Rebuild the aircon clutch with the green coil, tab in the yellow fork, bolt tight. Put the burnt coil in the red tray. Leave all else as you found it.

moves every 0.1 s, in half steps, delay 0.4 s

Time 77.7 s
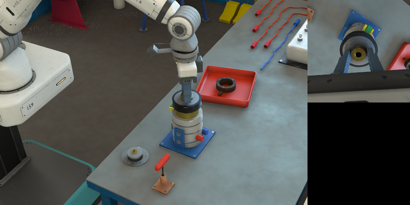C538 R513701516501600500494500600036e433606549

hold
R498508501
R498500501
R498498501
hold
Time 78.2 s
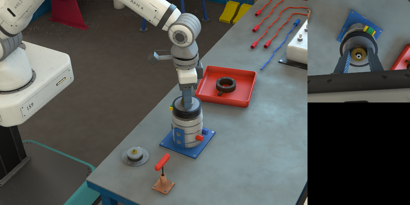C538 R513706516501600500494500600036e435608548

hold
R500494500500500500500
hold
hold
hold
R500498500500500500519
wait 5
R498502501
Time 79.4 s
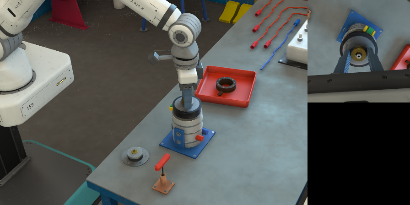C538 R513706516501600500494500600036e435608548

hold
R498492501500500500509
R497470500501500502500
R489452496
R470450487
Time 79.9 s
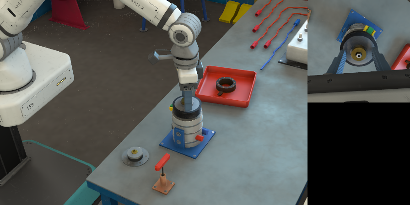C538 R513706516501600500494500600055e435608548

R446466478
R418494467
R402522459
R399546458
R404562462
